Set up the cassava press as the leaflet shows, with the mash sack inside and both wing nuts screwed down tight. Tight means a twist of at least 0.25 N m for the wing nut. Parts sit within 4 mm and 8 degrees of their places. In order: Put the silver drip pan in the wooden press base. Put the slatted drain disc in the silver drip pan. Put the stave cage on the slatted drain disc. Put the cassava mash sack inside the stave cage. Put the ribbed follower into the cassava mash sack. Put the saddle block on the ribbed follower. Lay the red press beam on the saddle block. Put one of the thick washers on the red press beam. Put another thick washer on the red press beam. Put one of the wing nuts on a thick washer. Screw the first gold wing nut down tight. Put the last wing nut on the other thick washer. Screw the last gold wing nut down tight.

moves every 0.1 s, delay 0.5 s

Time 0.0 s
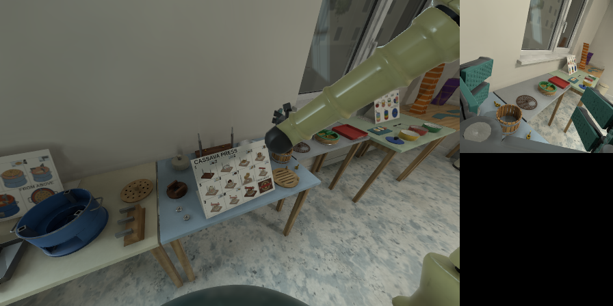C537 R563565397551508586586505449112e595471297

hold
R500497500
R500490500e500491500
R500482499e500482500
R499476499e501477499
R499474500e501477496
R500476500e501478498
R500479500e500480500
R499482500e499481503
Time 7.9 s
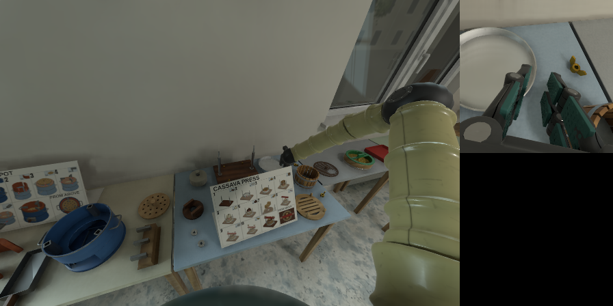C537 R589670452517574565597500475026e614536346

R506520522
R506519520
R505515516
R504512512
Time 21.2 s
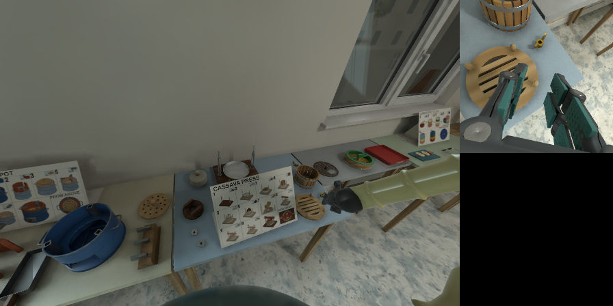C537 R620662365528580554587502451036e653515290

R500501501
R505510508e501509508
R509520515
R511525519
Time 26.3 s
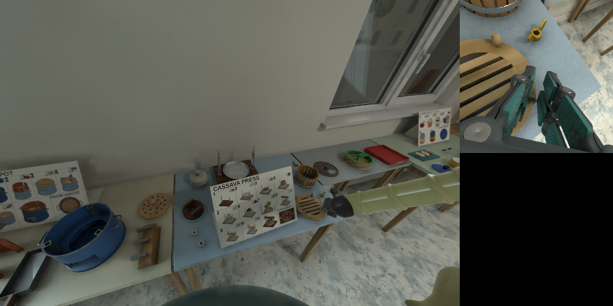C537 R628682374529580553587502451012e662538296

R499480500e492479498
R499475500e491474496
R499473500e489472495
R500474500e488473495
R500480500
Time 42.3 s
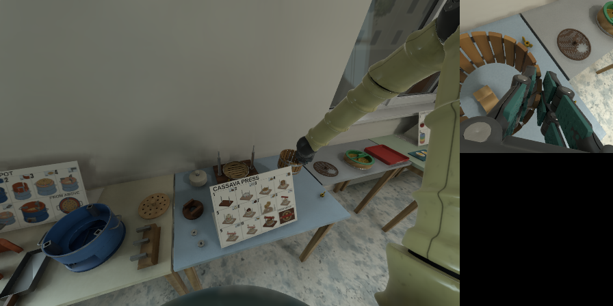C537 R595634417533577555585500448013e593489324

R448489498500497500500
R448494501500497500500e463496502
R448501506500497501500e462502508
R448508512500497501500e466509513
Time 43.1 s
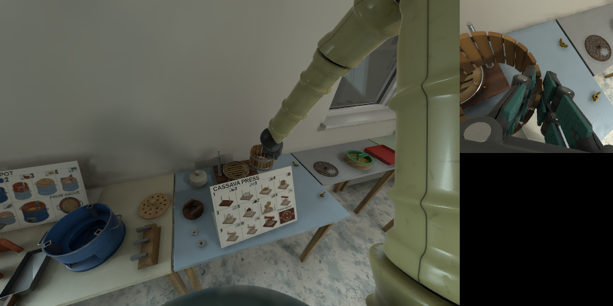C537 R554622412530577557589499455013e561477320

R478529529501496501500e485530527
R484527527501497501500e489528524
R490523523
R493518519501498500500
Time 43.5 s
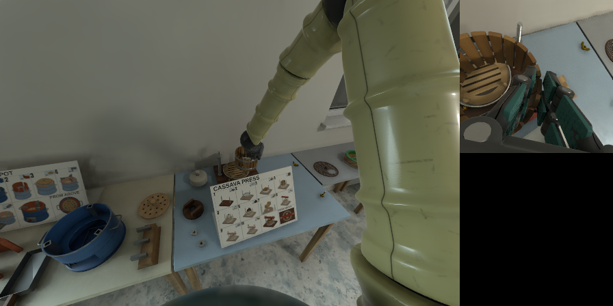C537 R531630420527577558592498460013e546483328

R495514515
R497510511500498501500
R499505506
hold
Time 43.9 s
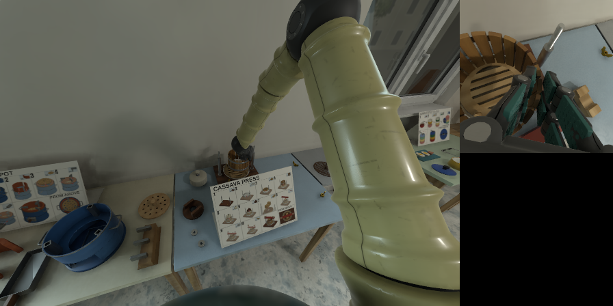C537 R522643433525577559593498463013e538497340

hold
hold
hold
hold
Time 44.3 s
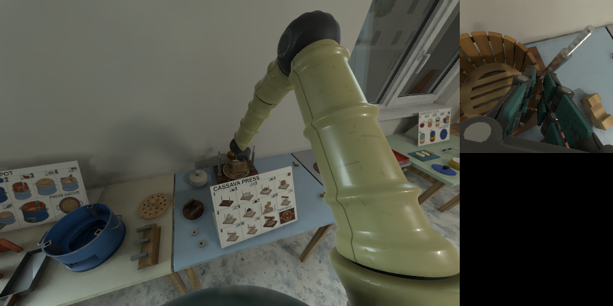C537 R520649438524577559594498466013e537504345

R501500500
hold
hold
hold
R499504500
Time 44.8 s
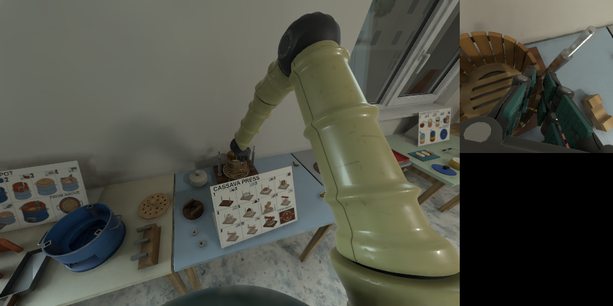C537 R520649439523577559594498466013e537505346

R499509500
R499513500500500499500
R499514500e493511506
R499513499
R500510499501500501500
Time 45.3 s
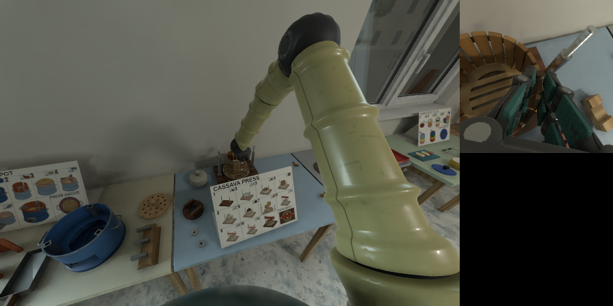C537 R520649439523577559594498466013e537505346

R500509499
R500507499
R499503500
hold
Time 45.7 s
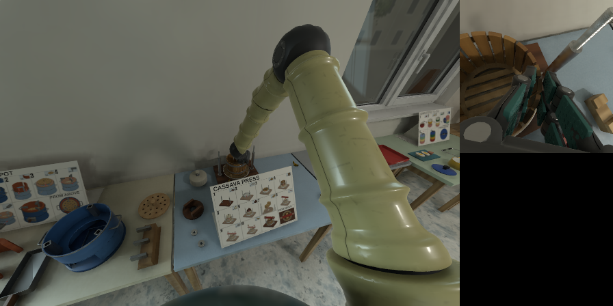C537 R520655439524577559594497466013e535509348

hold
hold
R500500500500500500516
hold
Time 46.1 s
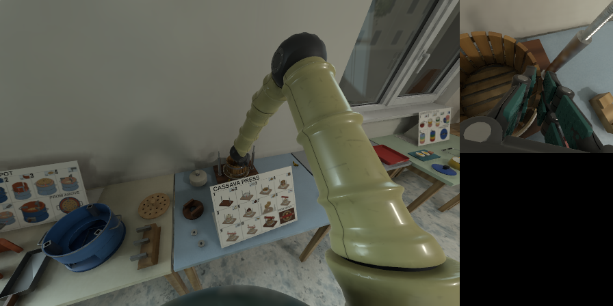C537 R520659439524577559594497466013e535512350

hold
hold
R499494498
R498483496
R496474493
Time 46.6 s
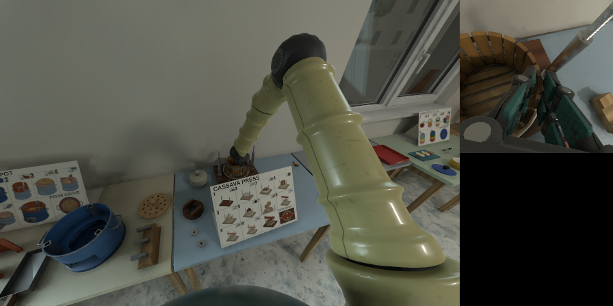C537 R520659439524577559594497466016e535512350

R495471488e496476483
R495478490
R497490495
hold
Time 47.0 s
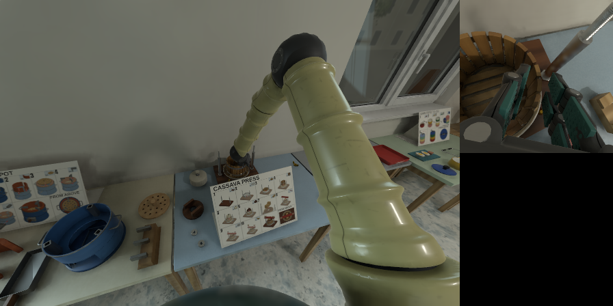C537 R520658439524577559594497466029e536512350

hold
hold
R491495484500497500526
R482492469501494500500
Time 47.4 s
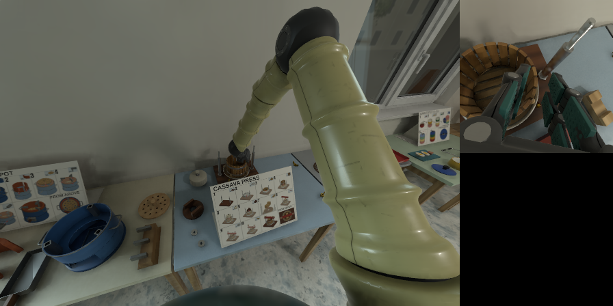C537 R518647435524577560594498466029e535503344

R473492462501492501500
R466495463500492501500e492487488
R460498467500492501500e485491490
R456501472500491500500e483496493
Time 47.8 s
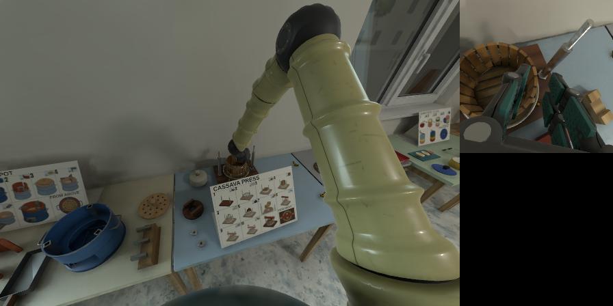C537 R518647435524577560594497466029e535502344

R453502478500491500500e481501496
R451505483500491501500e478504498
R449507489500491501500e476508501
R448508494501491501500e475511502
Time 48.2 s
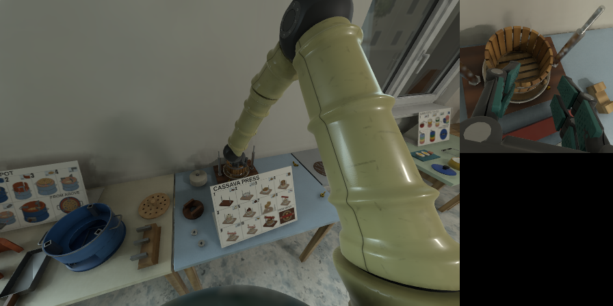C537 R507644420517576563597499476055e533496338

R449510500501491501500e476514504
R450511504500491501500e477517505
R453511510500491501500e478518506
R457511514500492501500e483520509
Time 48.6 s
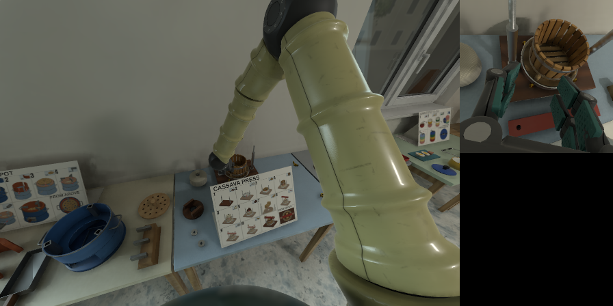C537 R487645409508576565599499489055e525496336

R464510517500493501500e501523517
R472509517500494501500e508523519
R480507516500495501500e503517513
R485505514501496501500e498512507
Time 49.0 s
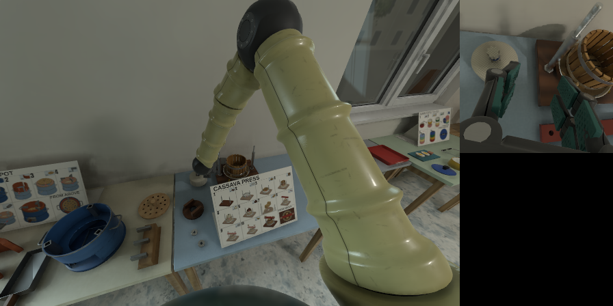C537 R465649409499575566600500502055e513502337

R491503508
hold
hold
hold
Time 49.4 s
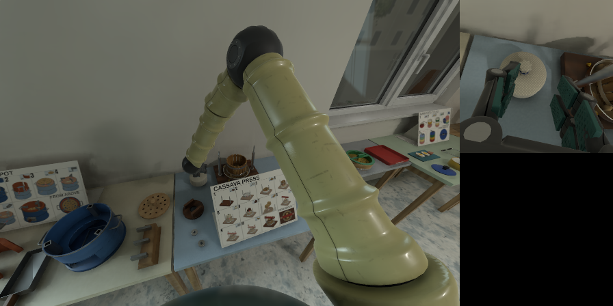C537 R448654415492576565599500512055e510511342

R498510508500503500500
R496521516500507500500e496526514
R496525519500509500500e502534520
R498524518500509500500e500532516
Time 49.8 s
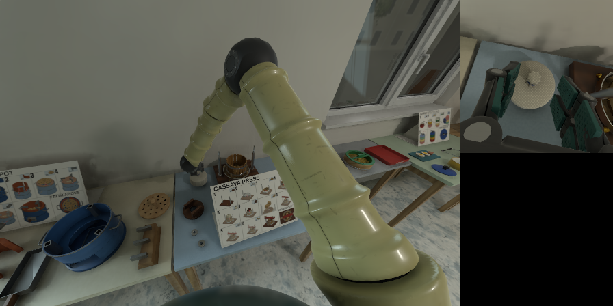C537 R444655419489575565599501516055e508514344

R499519515500507500500
R498514512500505500500
R499511509500504500500
R500509507501503500500
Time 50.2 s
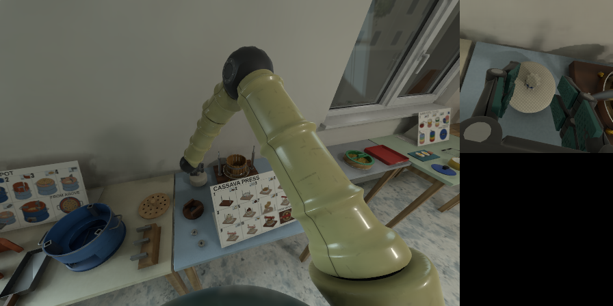C537 R443660423492575566599501511055e507520347

hold
R500500501
hold
hold
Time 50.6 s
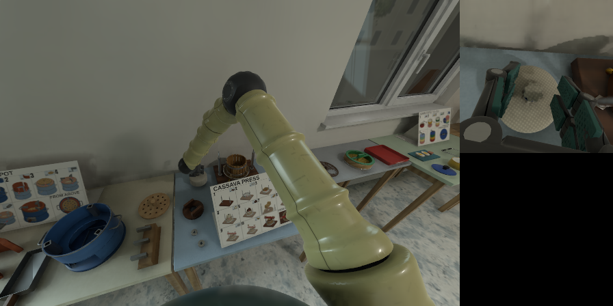C537 R442668430500576565600501499055e506531352

R500500500500500500460
R500500499500500500460
R500500499500500500460
R500500500500500500468
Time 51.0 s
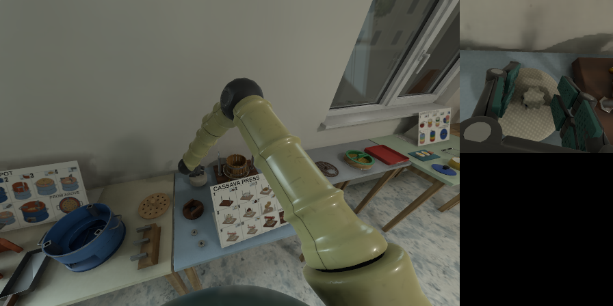C537 R442671431501575566600501497056e505534353

R500500500
hold
R500499500
R500492500
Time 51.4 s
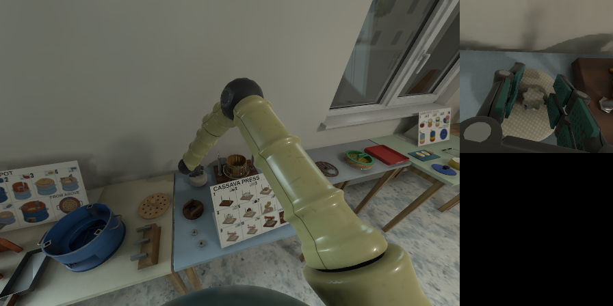C537 R442671431501575566600501497032e505534353

R500484501
R500475501
R500470499
R500471499e504479492
R500475500e502483493
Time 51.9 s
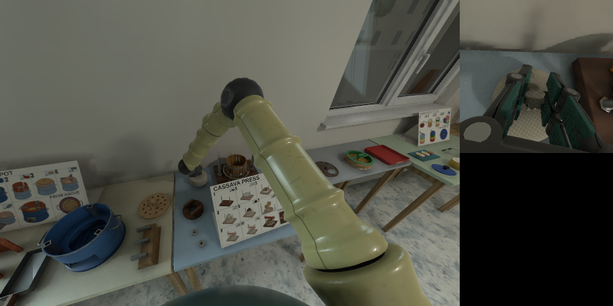C537 R442671431501575566600501497024e505534353

R500485500
R500493499
hold
hold
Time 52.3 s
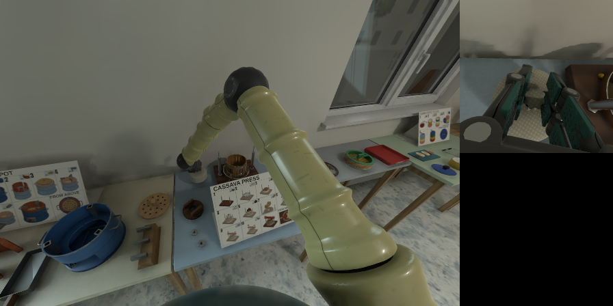C537 R442661431501575566600501497024e507528351

R505493516500501500500
R511489534
R517485543
R520482543500501500500
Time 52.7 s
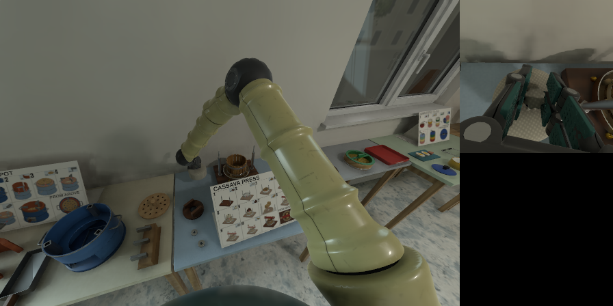C537 R442656431501575566600501497024e508523349

R523477541
R526475539500501500500
R530476536500501500500
R533475533501501500500
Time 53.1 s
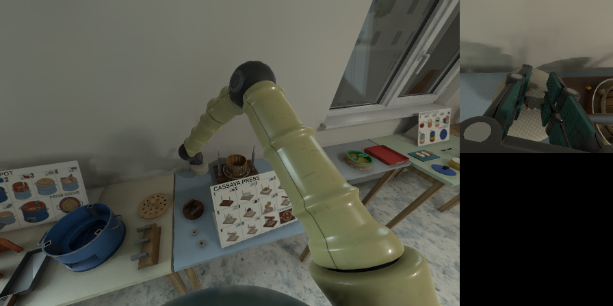C537 R445653441502576566600501496024e511525351

R536474530501502500500
R544468534
R553468536504507501500e526489499
R499502500498499500500 B500500500
